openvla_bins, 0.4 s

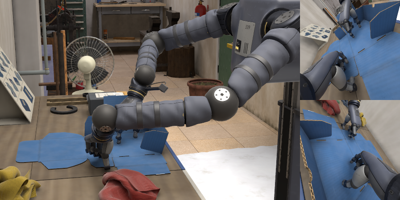R -76 126 1693, 0 97 24, -66 18 -73, 42, tips 14 8 125, 14 87 126, 6 44 72, -10 41 64, -21 40 58. L -136 193 1499, -3 93 35, 25 35 -90, 30, tips 16 -15 107, 16 -78 108, 6 -44 75, -10 -40 66, -22 -39 59. Base. Camera 1372, 0 -97 -24

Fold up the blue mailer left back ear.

128 128 128 128 128 128 130 128 128 128 128 128 128 128 128 128 128 128 128 128 128 128 129 123 128 128 128 128 79 128 128 128 128 128 128 128 128 128 128 128 128 128 128 128 128 128 128
